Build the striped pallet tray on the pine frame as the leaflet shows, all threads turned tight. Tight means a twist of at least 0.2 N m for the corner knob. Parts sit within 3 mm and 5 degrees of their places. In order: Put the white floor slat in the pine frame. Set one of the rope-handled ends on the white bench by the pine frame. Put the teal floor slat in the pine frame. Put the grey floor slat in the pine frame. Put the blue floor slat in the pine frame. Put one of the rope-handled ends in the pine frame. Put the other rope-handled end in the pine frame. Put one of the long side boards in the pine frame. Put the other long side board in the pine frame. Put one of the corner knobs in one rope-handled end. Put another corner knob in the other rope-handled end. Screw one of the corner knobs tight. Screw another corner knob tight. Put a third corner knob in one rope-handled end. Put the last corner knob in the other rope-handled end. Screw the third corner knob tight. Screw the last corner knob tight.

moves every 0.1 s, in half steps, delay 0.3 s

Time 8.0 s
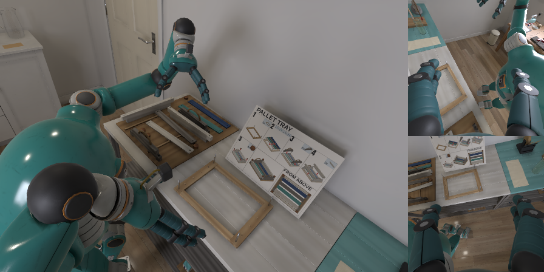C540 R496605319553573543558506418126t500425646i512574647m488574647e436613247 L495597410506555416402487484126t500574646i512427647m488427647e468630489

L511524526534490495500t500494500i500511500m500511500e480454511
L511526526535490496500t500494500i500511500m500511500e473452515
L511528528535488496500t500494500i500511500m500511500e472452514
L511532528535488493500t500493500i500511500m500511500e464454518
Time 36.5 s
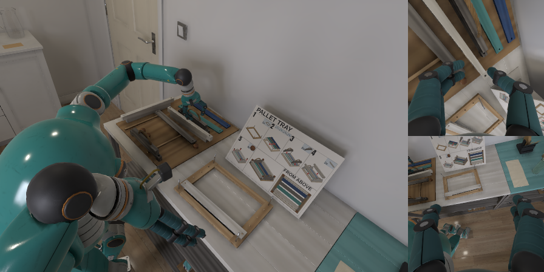C540 R496605319553573543558506418126t500425646i512574647m488574647e436613247 L510676496530594517593467516041t500530646i512471647m488471647e426638516

L490502552492466500500
L491504551492468500500
L493506547493470501500
L493512541493474501500
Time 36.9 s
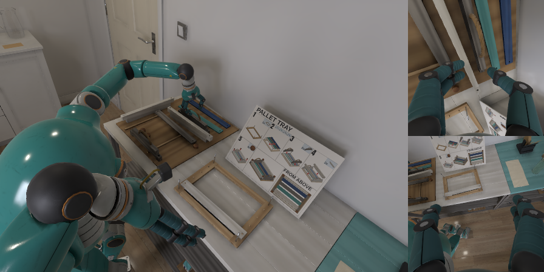C540 R496605319553573543557506418126t500425646i512574647m488574647e436613247 L508677508524595518586471542041t500530646i512471647m488471647e423637516

L493518532496478501500
L494522523497484500500
L498518513499490499500
L499508507500496500500
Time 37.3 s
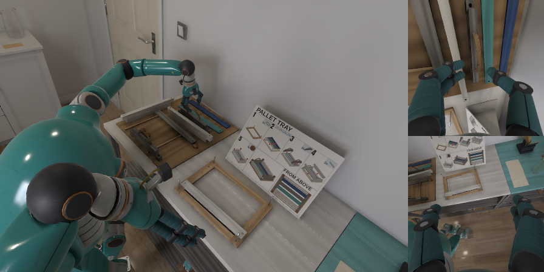C540 R496605319553573543558506418126t500425646i512574647m488574647e436613247 L506679517519597517575475562041t500530646i512471647m488471647e422637517

hold
hold
L501500499
hold
